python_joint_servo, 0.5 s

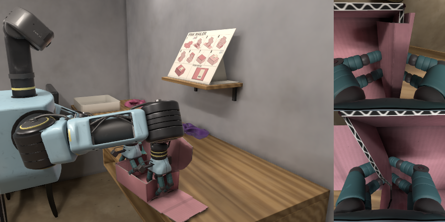R joints 101 26 -118 100 96 -66 -29, 444 -81 14, 1 0 -100, -18 98 0, 0, tips 18 -8 127, 19 5 127, -19 6 127, -19 -7 128. L joints 53 34 -65 111 62 -101 -13, 408 99 11, 1 -1 -100, -18 98 -1, 18, tips 19 17 107, 19 -18 107, -19 -17 107, -19 17 108. Torso joints 631. Base. Camera 42 -861 528, 47 85 -24, 87 -49 0
right.servo_j([1.766, 0.453, -2.061, 1.754, 1.673, -1.146, -0.511])
right.gripper.move(0.000)
right.move_thumb(0.018, -0.008, 0.127)
right.move_index(0.019, 0.005, 0.127)
right.move_middle(-0.019, 0.006, 0.127)
right.move_ring(-0.019, -0.007, 0.128)
left.servo_j([0.917, 0.590, -1.137, 1.936, 1.076, -1.771, -0.220])
left.gripper.move(0.018)
left.move_thumb(0.019, 0.017, 0.107)
left.move_index(0.019, -0.018, 0.107)
left.move_middle(-0.019, -0.017, 0.107)
left.move_ring(-0.019, 0.017, 0.108)
torso.move(0.631)
base.move(0.000, 0.000, 0.000)

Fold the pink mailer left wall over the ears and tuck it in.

right.servo_j([1.738, 0.447, -2.076, 1.738, 1.660, -1.124, -0.514])
right.move_thumb(0.019, 0.009, 0.118)
right.move_index(0.019, -0.021, 0.108)
right.move_middle(-0.019, -0.021, 0.109)
right.move_ring(-0.019, 0.020, 0.109)
left.servo_j([0.911, 0.599, -1.139, 1.932, 1.074, -1.766, -0.230])
left.gripper.move(0.002)
left.move_thumb(0.019, 0.009, 0.102)
left.move_index(0.019, -0.007, 0.101)
left.move_middle(-0.019, -0.007, 0.102)
left.move_ring(-0.019, 0.004, 0.099)
torso.move(0.629)
